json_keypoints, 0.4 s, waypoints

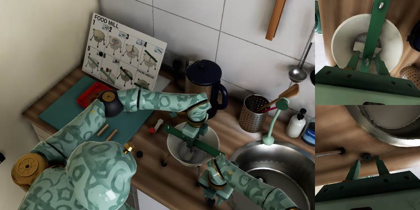R 417 -184 44, 0 1 -100, -3 -100 -1, 44. L 537 -26 136, 0 0 -100, 100 1 0, 45. Base. Camera -131 -329 1186, 53 37 -76, 56 -83 -1
{"right": {"points": [416.4, -184.7, 164.2, 417.6, -151.6, 44.5, 415.7, -215.7, 43.9]}, "left": {"points": [536.2, -26.2, 256.0, 569.0, -25.4, 136.1, 504.5, -26.0, 135.9]}, "base": [0.0, 0.0, 0.000]}

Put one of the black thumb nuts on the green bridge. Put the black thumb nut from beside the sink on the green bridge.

{"right": {"points": [416.4, -184.6, 164.3, 417.7, -151.5, 44.5, 415.7, -215.6, 44.0]}, "left": {"points": [535.9, -27.0, 269.0, 568.8, -26.1, 149.2, 504.3, -26.7, 148.8]}}
